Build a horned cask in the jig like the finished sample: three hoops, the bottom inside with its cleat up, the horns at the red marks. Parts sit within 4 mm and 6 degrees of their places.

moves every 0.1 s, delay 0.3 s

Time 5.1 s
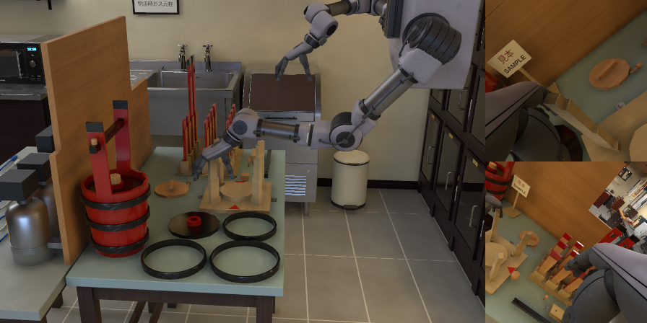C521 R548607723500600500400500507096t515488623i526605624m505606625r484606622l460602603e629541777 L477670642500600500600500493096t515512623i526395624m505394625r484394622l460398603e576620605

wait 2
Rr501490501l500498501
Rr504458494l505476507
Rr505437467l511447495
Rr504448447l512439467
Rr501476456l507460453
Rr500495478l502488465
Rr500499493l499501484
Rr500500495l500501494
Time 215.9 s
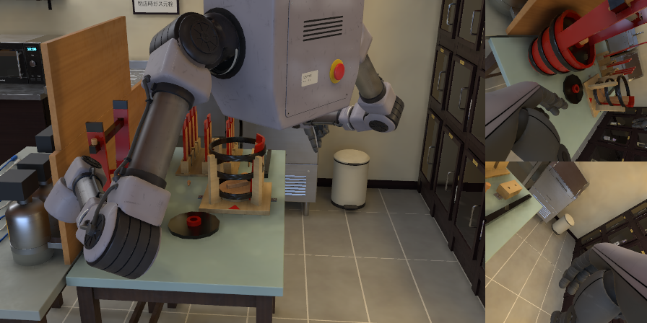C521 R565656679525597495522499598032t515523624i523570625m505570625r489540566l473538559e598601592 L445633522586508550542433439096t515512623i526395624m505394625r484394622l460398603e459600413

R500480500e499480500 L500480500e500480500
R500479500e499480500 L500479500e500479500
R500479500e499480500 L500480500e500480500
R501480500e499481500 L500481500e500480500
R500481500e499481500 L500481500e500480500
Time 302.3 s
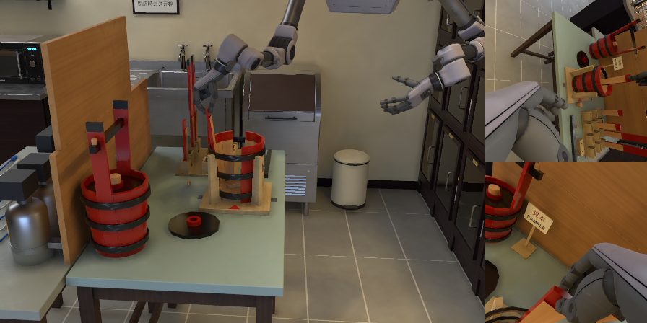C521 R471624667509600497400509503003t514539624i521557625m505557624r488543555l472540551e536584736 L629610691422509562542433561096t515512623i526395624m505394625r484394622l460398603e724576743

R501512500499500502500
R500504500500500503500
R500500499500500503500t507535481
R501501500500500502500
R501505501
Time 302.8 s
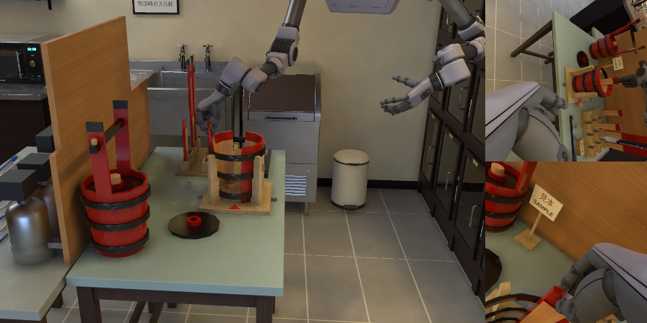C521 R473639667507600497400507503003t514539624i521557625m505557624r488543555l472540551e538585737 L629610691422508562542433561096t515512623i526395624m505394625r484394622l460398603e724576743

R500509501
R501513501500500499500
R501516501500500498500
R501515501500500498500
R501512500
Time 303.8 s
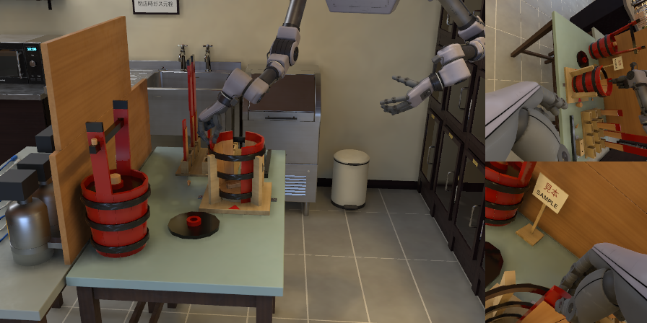C521 R474648667506600497400506503003t515539624i521557625m505556624r488543555l472540551e539585736 L629610691422508562542433561096t515512623i526395624m505394625r484394622l460398603e724576743

R499501500t501510497i500494498m500495498
R498501500t500499500i500501500m500501500
R498501500
R498500501i500501500m500501500
R499497501t500501499i500501500m500501500
R498488500t500499499i500503500m500503500
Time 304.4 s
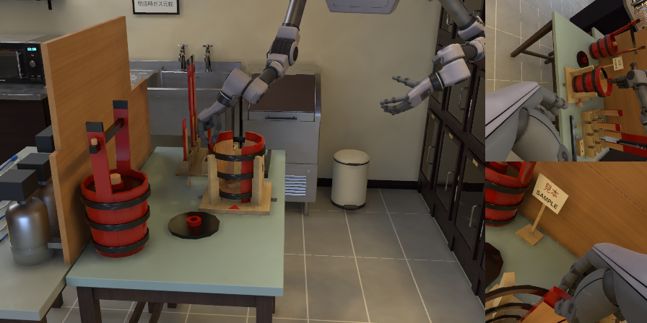C521 R473648667506600497400506503006t515536624i521558625m505557624r488543555l472540551e538585736 L629610691422508562542433561096t515512623i526395624m505394625r484394622l460398603e724576743

R497478500t500494499i501507500m500507500r500499503l500499502
R497473504t500489500i501510500m500510501r500499505l501498505
R498477510t500488501i501510501m500511501r500499505l501498506
R498485526t500493501m500506501r500499506l500499505
R497491542501501501500i500502500r500499505l500500504
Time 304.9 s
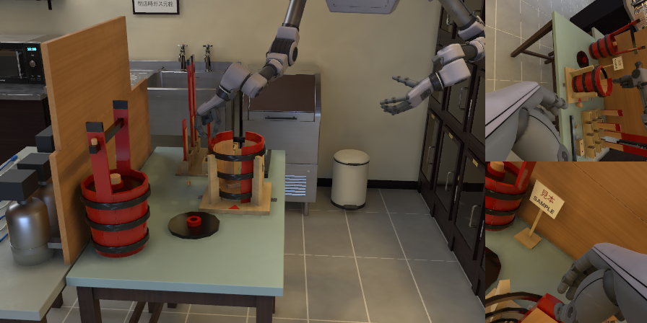C521 R472641668506600497400506503015t515532623i522563625m505562624r488542557l472539552e538585737 L629610691422508562542433561096t515512623i526395624m505394625r484394622l460398603e724576743

R497497552r500499505
R497500552501501501500
R496501551
R496502552501501501500
R496503553
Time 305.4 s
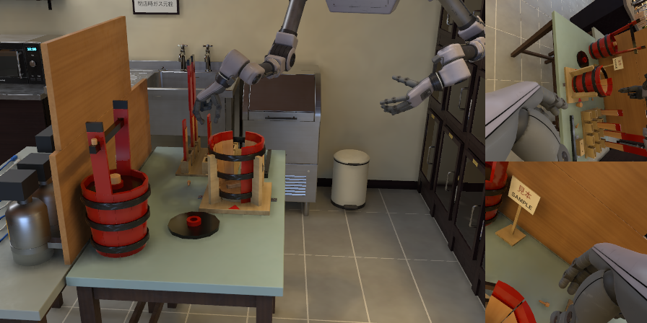C521 R470635687505600498400505504032t515523624i523570625m505570626r489540565l473538559e537593754 L629610691422509562542433561096t515512623i526395624m505394625r484394622l460398603e724576743

R497504553501501501500
R497504552
R497505552501501501500
R496506551
R497507551501501501500
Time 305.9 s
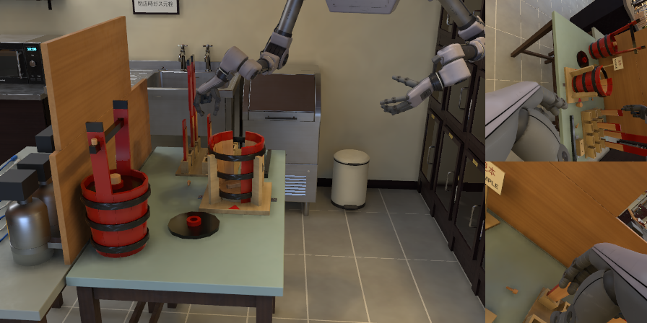C521 R468637716502600499400502506032t515523624i523570625m505570626r489540566l473538559e533596783 L629610691422509562542433561096t515512623i526395624m505394625r484394622l460398603e724576743

R497508543
R498508531
R499505517
hold
hold
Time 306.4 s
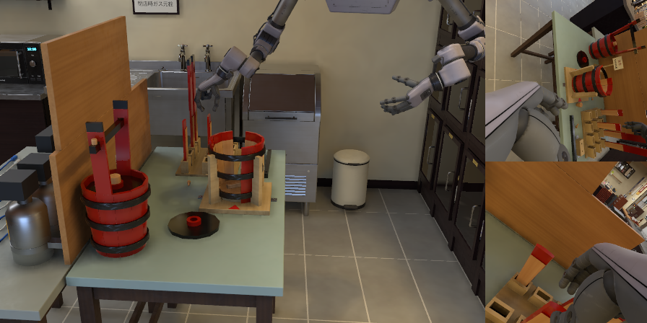C521 R466640742500600500400500507032t515523624i523570625m505570626r489540566l473538559e525586814 L629610691422509562542433561096t515512623i526395624m505394625r484394622l460398603e724576743

hold
R500509500t500502500i500498500m500498500
R500518500t500506500i500495500m500494500
R501520500
R500517499500499501500t500505500i500495500m500494500
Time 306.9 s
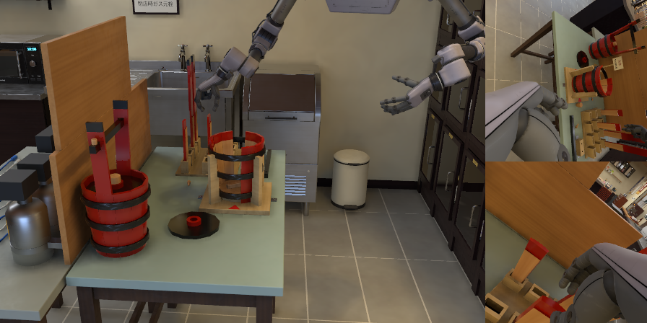C521 R465641744500600500400500507032t515523624i523570625m505570626r489540566l473538559e523583818 L629610691422508562542433561096t515512623i526395624m505394625r484394622l460398603e724576743

R500510500t500505500i500495500m500494500
Rt500504500i500495500m500494500
Rt500504500i500495500m500494500
Rt500505500i500495500m500494500
Rt500505500i499495500m500494500
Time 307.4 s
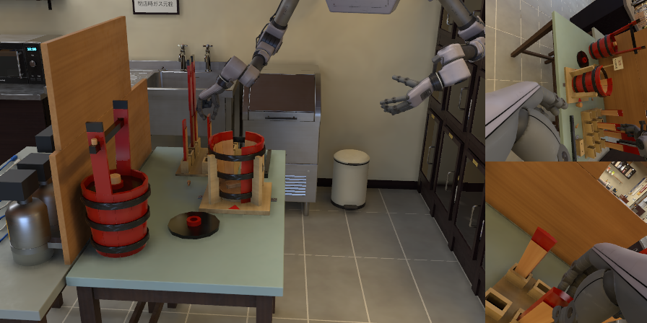C521 R466650744500600500400500506016t515531624i522563625m505561626r489540566l473538559e528587815 L629610691422508562542433561096t515512623i526395624m505394625r484394622l460398603e724576743

Rt500505500i499494500m500494500
Rt500500499i499494500m500499499
Rt501508498i500497499m500495498
R500501500t503524491i499491496m500489494r500500498l500500498
Rt505538482i499485492m500482490r500500497
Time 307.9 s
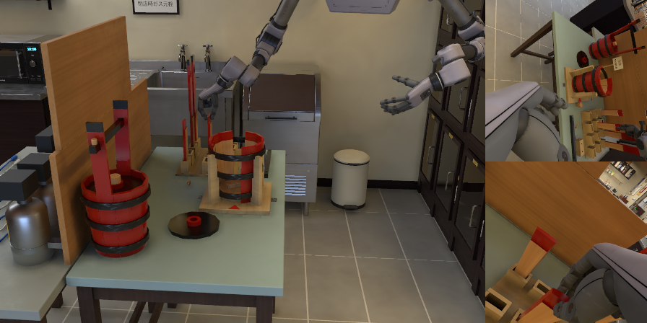C521 R465650744500600500400500506006t515534625i521556626m505555627r489540566l473538559e528587815 L629610691422508562542433561096t515512623i526395624m505394625r484394622l460398603e724576743

Rt506541478i498480490m500480488l500500497
Rm500479487r500500497
R500497500r500500497l500500498
R500490500l500500498
R500482500r500500497l500500498
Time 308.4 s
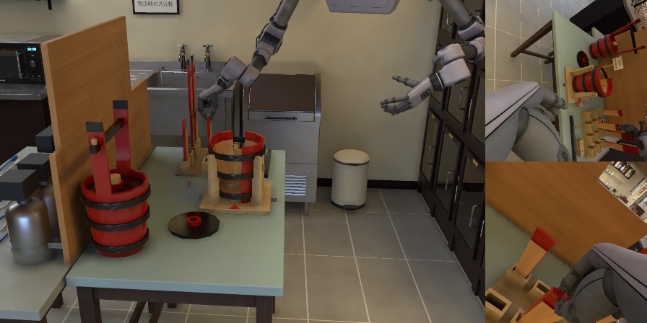C521 R465650744500600500400500506003t515537624i521555625m505554626r489540563l473538557e528587815 L629610691422508562542433561096t515512623i526395624m505394625r484394622l460398603e724576743

R500475500
R500471500i498479490r500501497l500501498
R499469500
R500468494500499499500
R500467481500497498500r500501498l500501498
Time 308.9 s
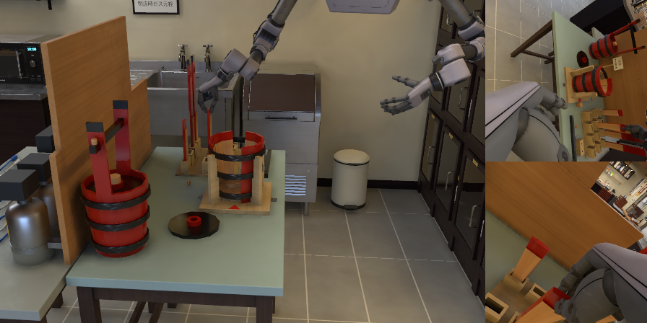C521 R466641744499600500400499506003t515537624i521555625m505554626r489540559l473538554e525584818 L629610691422508562542433561096t515512623i526395624m505394625r484394622l460398603e724576743

R500468470500495498500
R501469463500493498500
R502470459500493498500
R501470457500493498500
R501472457500493498500
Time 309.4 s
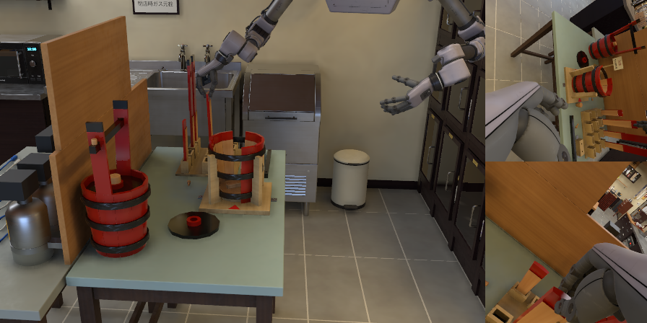C521 R466623735502600500400502501003t515537624i521555625m505554626r488542556l472540551e515579816 L629610691422508562542433562096t515512623i526395624m505394625r484394622l460398603e724576743

R501472456501492498500
R502474456501493498500
R502474456500493499500
R502474455500493499500
R501475455500493498500
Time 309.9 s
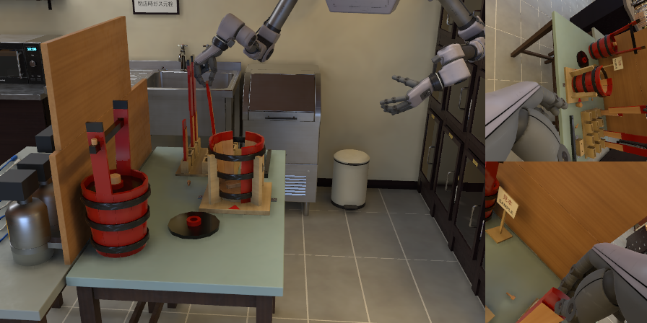C521 R467607711506600501401506486003t515537624i521555625m505554626r488542556l472540551e518589788 L629610691422508562542433562096t515512623i526395624m505394625r484394622l460398603e724576743

R501476454500493498500
R501478453500493499500
R502480452500493499500
R502481452501492499500
R502485450501492499500
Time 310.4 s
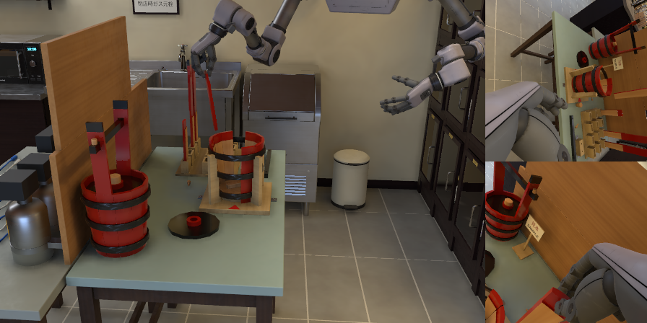C521 R468594686509600502404509473003t515537624i521555625m505554626r488542556l472540551e522587755 L628610691422508562542433561096t515512623i526395624m505394625r484394622l460398603e724576743

R502492449500493498500
R502502457500494498500
R501514472500495499500
R500518486499496500500
R500511495
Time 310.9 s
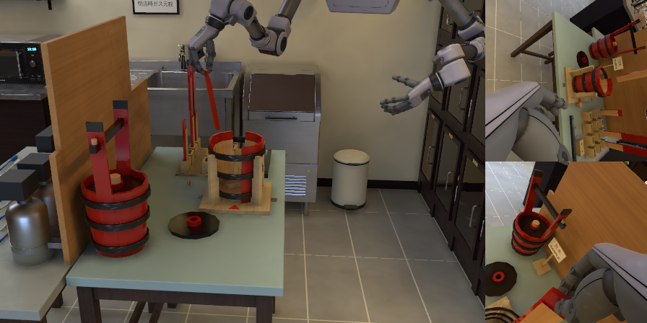C521 R470586659512599505409513460003t515537624i521555625m505554626r488542556l472540551e527574728 L629610691422508562542433562096t515512623i526395624m505394625r484394622l460398603e724576743

hold
hold
R499501501
hold
hold
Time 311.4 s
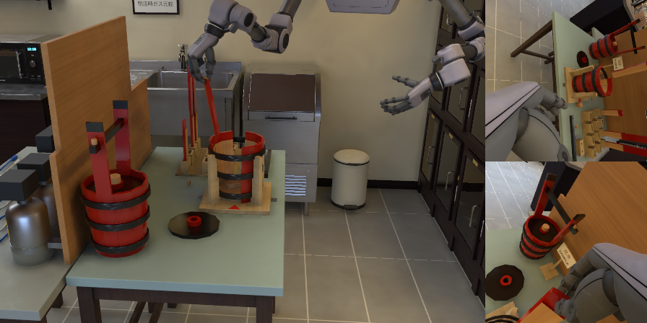C521 R471591653512599506411514456003t515537624i521555625m505554626r488542556l472540551e528571724 L629610691422508562542433561096t515512623i526395624m505394625r484394622l460398603e724576743

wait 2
R500502500499498501500
R501504500497496502500
R502504500497496503500
R502506499497496502500
R503518499498498501500
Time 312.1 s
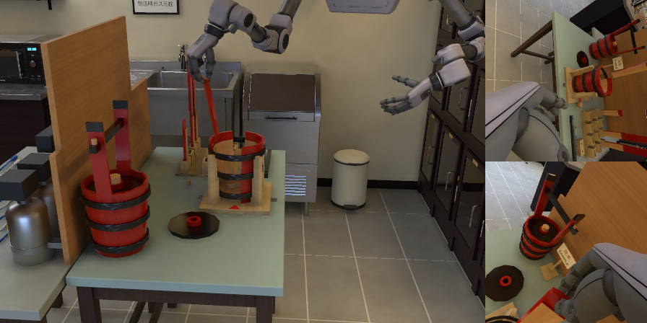C521 R470592653511599505412513455003t515537624i521555625m505554626r488542556l472540551e528572725 L629610691422508562542433562096t515512623i526395624m505394625r484394622l460398603e724576743

R503532501
R504544502
R504551502499500501500
R505552502
R505552502
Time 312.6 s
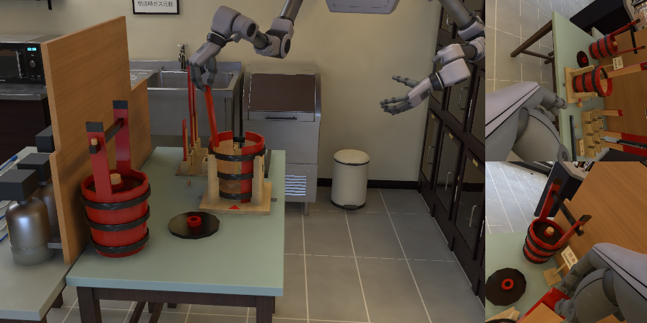C521 R471600653508600502414508450003t515537624i521555625m505554626r488542556l472540551e531577729 L629610691422508562542433561096t515512623i526395624m505394625r484394622l460398603e724576743

R505548502499500501500
R504542502
R503532502
R502523502500500501500
R501511501499500502500
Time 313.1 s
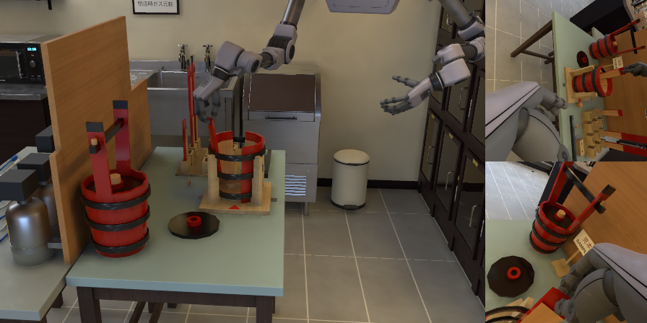C521 R474628654507600501414507450003t515537624i521555625m505554626r488542556l472540551e535583735 L629610691422508562542433561096t515512623i526395624m505394625r484394622l460398603e724576743

R501504500499500502500
R500501500499500502500
R500501500499500502500
R500504501
R501508501
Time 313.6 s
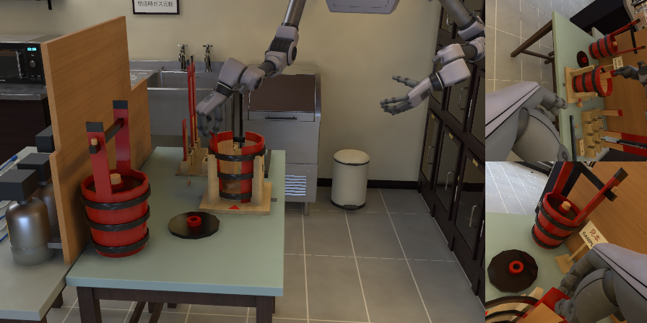C521 R475639655505600500414504450003t515537624i521555625m505554626r488542556l472540551e537585737 L629610691422508562542433561096t515512623i526395624m505394625r484394622l460398603e724576743

R500513501500500499500
R500516501501500498500
R500515501501500498500
R501512501
R501507501
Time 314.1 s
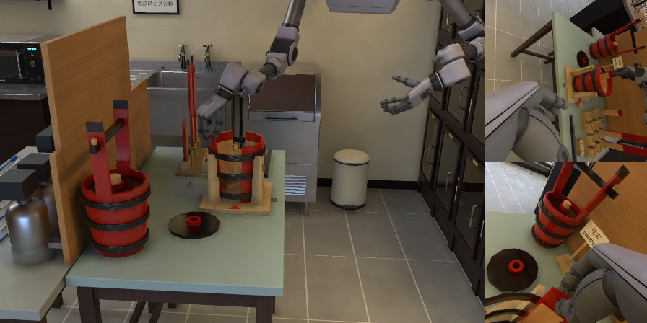C521 R475643656504600499414503450003t515537624i521555625m505554626r488542556l472540551e538585737 L629610691422508562542433561096t515512623i526395624m505394625r484394622l460398603e724576743

hold
hold
R500502500t504530486i499483492m500485491r500501500
R499502499t501511497i500494498m500494498r500501500
R498501499t500499500i500501500m500501500r500499500
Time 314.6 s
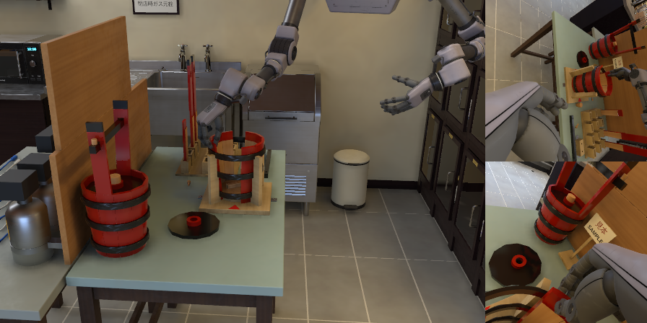C521 R475647656506600500414505450003t515537624i521555625m505554626r488542556l472540551e537584736 L629610691422508562542433561096t515512623i526395624m505394625r484394622l460398603e724576743

R498501500r500499500
R498501500t500501499i500502500m500502500
R498498500t500501499i500502500
R498487499t500500499i500504500m500503500
R497477499t501497499i501506500m500508500r500499503l500499502
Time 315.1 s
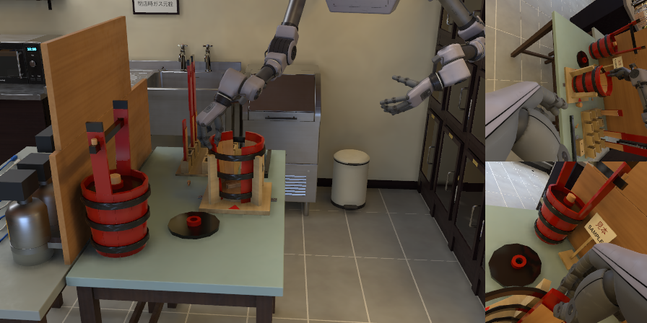C521 R475648656506600500414505450007t514533625i521556625m505555626r488542556l472540551e537584736 L629610691422508562542433561096t515512623i526395624m505394625r484394622l460398603e724576743

R496474502500501500500t501493499i501509500m500510499r500499505l500499504
R495476509500503500500t501490500i501510500m500511500r500499505l500499505
R489484524501506500500t500493501i501508500m500508500r500499506l500499505
R483492538501509501500m500505500r500499505l500499504
R480497547500511501500r500500504l500499503
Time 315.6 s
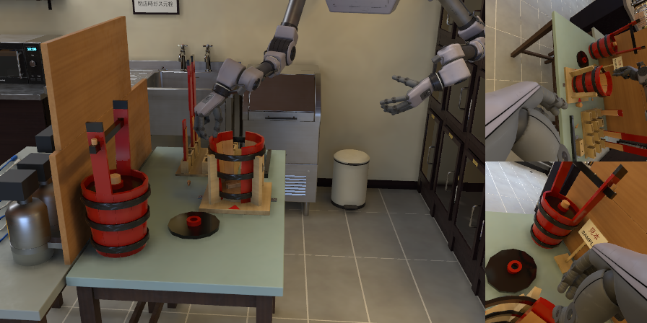C521 R473638656506600499413505451021t515528624i522564625m505564625r488541559l473539554e536584737 L629610691422508562542433561096t515512623i526395624m505394625r484394622l460398603e724576743

R481500548500511501500
R480502549501511501500r500500501l500500501
R480503548501511501500r500500501
R480503548500512501500
R480503548500512501500
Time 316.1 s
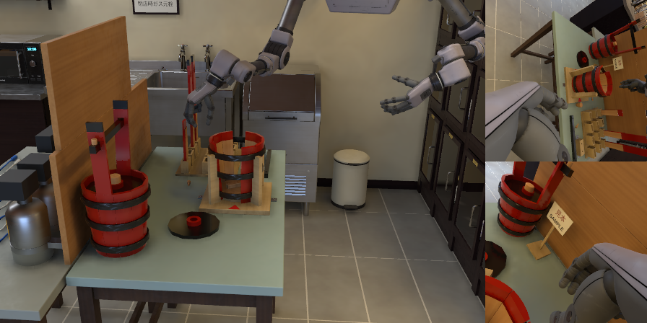C521 R463635678504600499405503468032t515523625i523570625m505570625r489540565l473538559e532591753 L629610691422509562542433561096t515512623i526395624m505394625r484394622l460398603e724576743

R480504547501511501500
R480505548501511501500
R480507548501511501500
R481508547501511500500
R484508539501510500500
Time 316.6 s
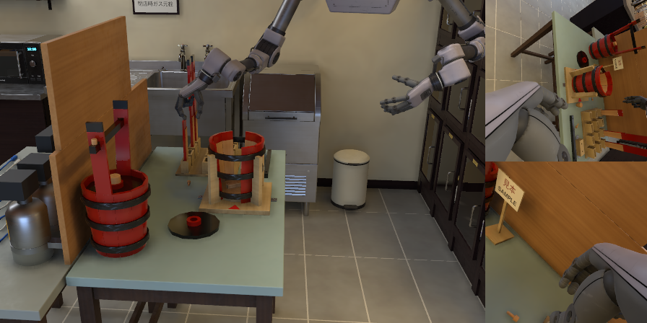C521 R452637705501600499401501489032t515523625i523570625m505570625r489540566l473538559e523592774 L629610691422509562542433561096t515512623i526395624m505394625r484394622l460398603e724576743

R488508529500507501500
R493506515500504501500
R498502505
hold
hold
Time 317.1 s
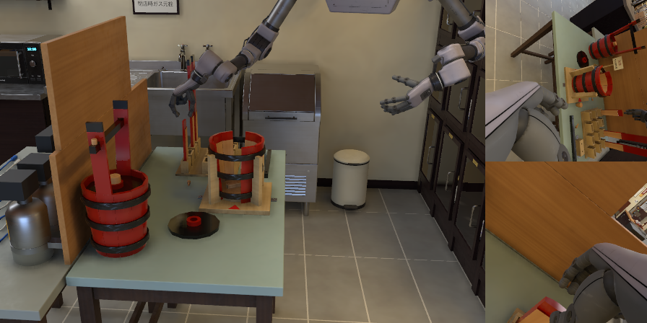C521 R443641726500600499400500506032t515523625i523570625m505570625r489540566l473538559e516588791 L629610691422508562542433561096t515512623i526395624m505394625r484394622l460398603e724576743

hold
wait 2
R501500499
hold
R500499500
hold
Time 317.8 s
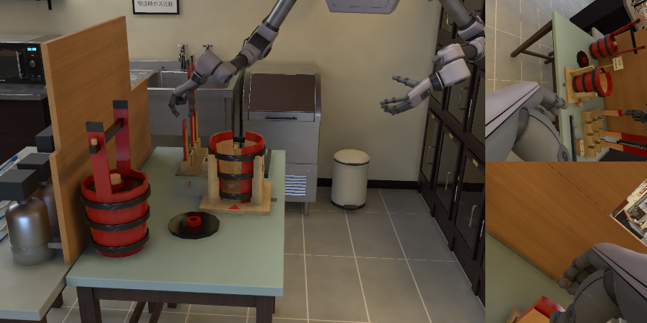C521 R443641726500600500400500507032t515523625i523570625m505570625r489540566l473538559e516588791 L629610691422508562542433561096t515512623i526395624m505394625r484394622l460398603e724576743

hold
R500509500t500505500i500497500m500497500
R500518500t500507500i500495500m500495500
R501520500m500495500
R501517500t500506500i500495500m500495500
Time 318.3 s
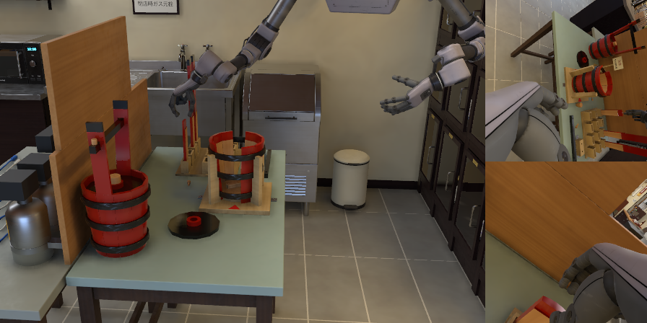C521 R443641726500600500400500507032t515523625i523570625m505570625r489540566l473538559e516588791 L629610691422508562542433561096t515512623i526395624m505394625r484394622l460398603e724576743

R500510500t500505500i500495500m500495500
Rt500505500i500495500m500495500
Rt500506500i500495500m500495500
Rt500506500i500495500m500495500
Rt500506500i500495500m500495500
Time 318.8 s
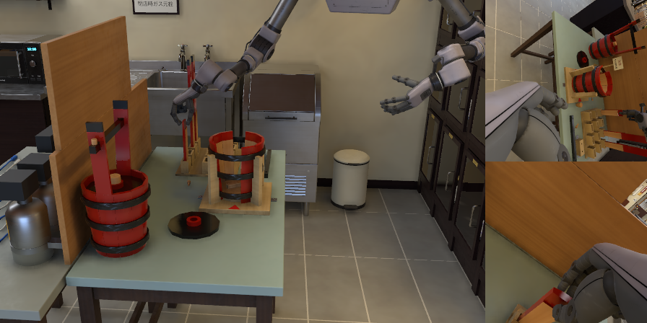C521 R443650726500600500400500507015t515532625i522563625m505562625r489540566l473538559e519590788 L629610691422508562542433561096t515512623i526395624m505394625r484394622l460398603e724576743

Rt500501500i499495500m500499500
Rt501509497i500497499m500497498
Rt503524490i499490496m500490495r500500498l500500498
Rt505537481i499484492m500484491r500500497
Rt505539478i498480490m500481489l500500497
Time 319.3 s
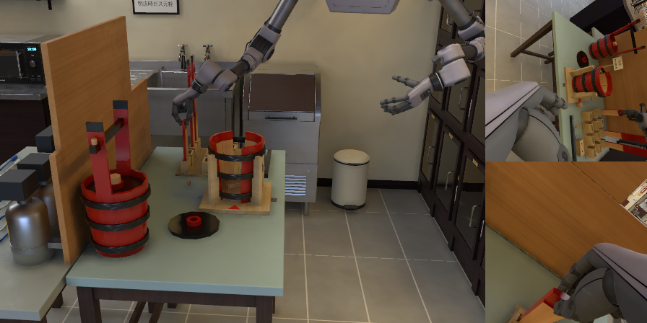C521 R443650726500600500400500507007t515536626i521557626m505558626r489540566l473538559e519590788 L629610691422508562542433561096t515512623i526395624m505394625r484394622l460398603e724576743

Ri498479490r500500497
Rr500500497l500500498
Rl500500498
Rr500500497l500500498
hold
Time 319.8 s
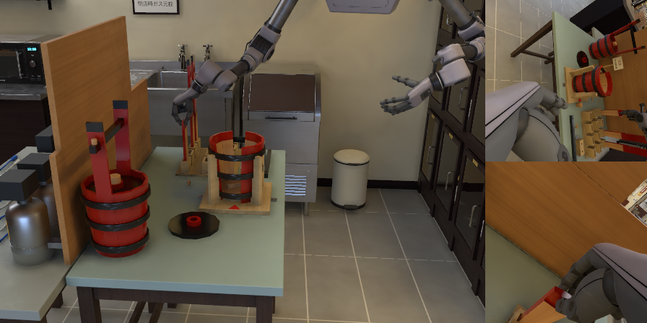C521 R443650726500600500400500507003t514539624i521557625m505557625r489540562l473538556e519590788 L629610691422508562542433561096t515512623i526395624m505394625r484394622l460398603e724576743

Rt507537479r500501497l500501498
hold
hold
R500493500r500501498l500501498
R500485500
R500477500
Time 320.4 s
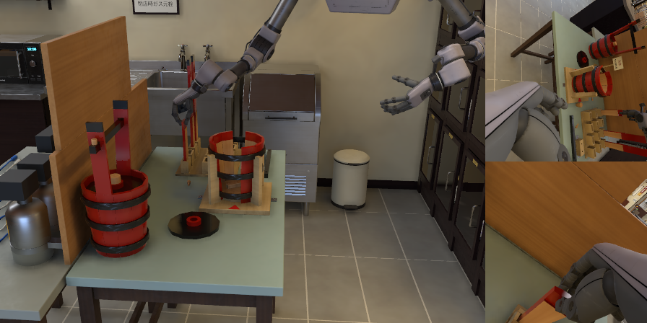C521 R443650726500600500400500507003t515539624i521557625m505557625r488541558l473539553e519590788 L629610691422508562542433561096t515512623i526395624m505394625r484394622l460398603e724576743

R500472500
R499468500
R499466499500499499500
R502463495500494499500
R505459489500489498500
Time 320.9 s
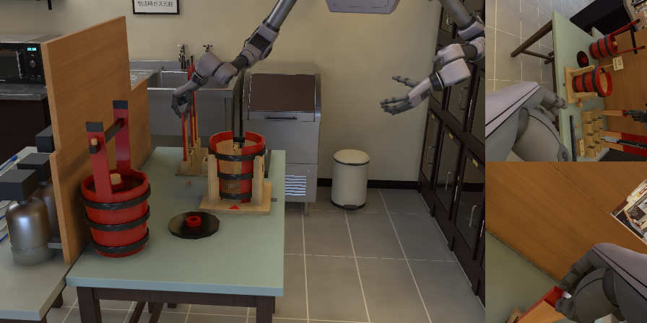C521 R443641726500600499400500507003t515539624i521557625m505557625r488542556l472539551e516588792 L629610691422508562542433561096t515512623i526395624m505394625r484394622l460398603e724576743

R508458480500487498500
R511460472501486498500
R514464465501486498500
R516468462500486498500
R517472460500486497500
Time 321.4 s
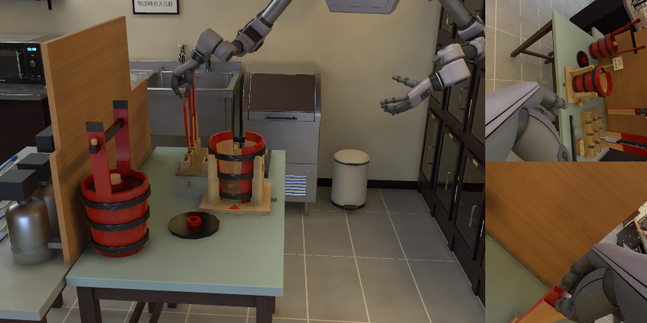C521 R445619721501600500400501493003t515539624i521557625m505557625r488542556l472539551e507581796 L628610691422508562542433561096t515512623i526395624m505394625r484394622l460398603e724576743

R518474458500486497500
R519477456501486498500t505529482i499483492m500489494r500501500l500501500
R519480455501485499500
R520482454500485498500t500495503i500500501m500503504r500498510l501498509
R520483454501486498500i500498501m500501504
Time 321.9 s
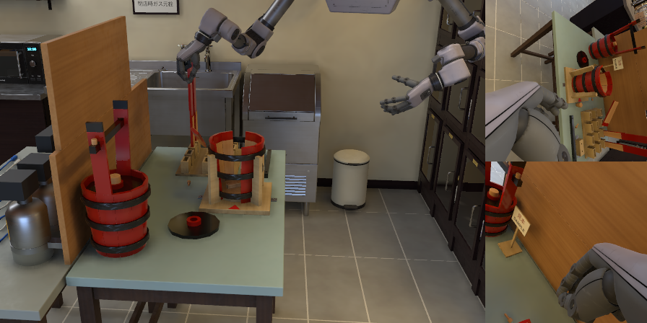C521 R454602700505600501406505467000t515548621i521554624m505550621r488542556l472539551e509584776 L628610691422508562542433561096t515512623i526395624m505394625r484394622l460398603e724576743

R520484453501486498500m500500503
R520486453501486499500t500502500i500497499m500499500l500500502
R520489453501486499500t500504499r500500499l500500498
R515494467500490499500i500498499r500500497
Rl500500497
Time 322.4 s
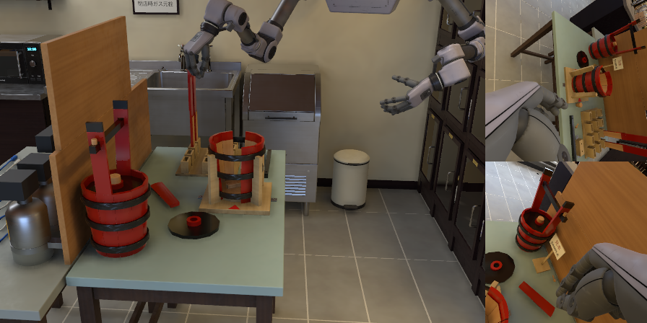C521 R466592675508600505419509442000t515543624i521554626m505551625r489540565l473537559e519582747 L629610691422508562542433561096t515512623i526395624m505394625r484394622l460398603e724576743

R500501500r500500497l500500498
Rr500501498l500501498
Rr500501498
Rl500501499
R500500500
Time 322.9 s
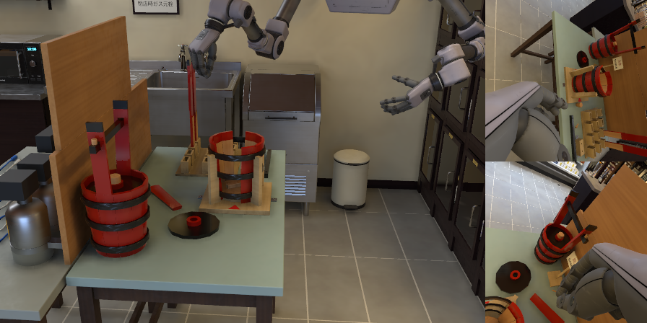C521 R472589662508599507428511432000t515544624i521555625m505551625r489540563l473538557e524578735 L629610691422508562542433561096t515512623i526395624m505394625r484394622l460398603e724576743

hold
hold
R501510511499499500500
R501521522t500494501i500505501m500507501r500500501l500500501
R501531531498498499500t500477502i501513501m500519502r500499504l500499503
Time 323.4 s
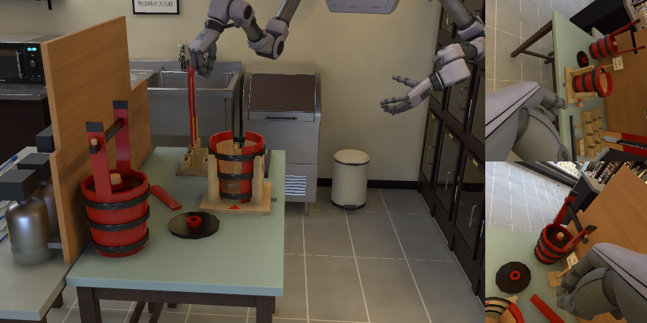C521 R472589662508599507428510432000t515544624i521555625m505551625r488541561l473539555e524578735 L629610691422508562542433561096t515512623i526395624m505394625r484394622l460398603e724576743

R501536532497498499500t500467501i502525501m500530501r500499505l500499504
R502540533497498499500t500471500i502520500m500522500
R502542532497498499500i502517499m500516499
R501541532497498499500t500493499m500507499r500500501
R501540531497498499500
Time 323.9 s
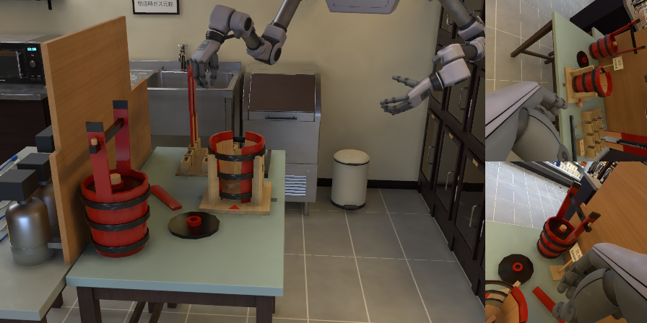C521 R472601673508600504430509430026t515526626i522567627m505568627r489540564l473538558e523586752 L629610691422509562542433561096t515512623i526395624m505394625r484394622l460398603e724576743

R502542531498498499500
R502541530497498499500
R501542531497497499500
R501542532497497499500
R501542531497498499500
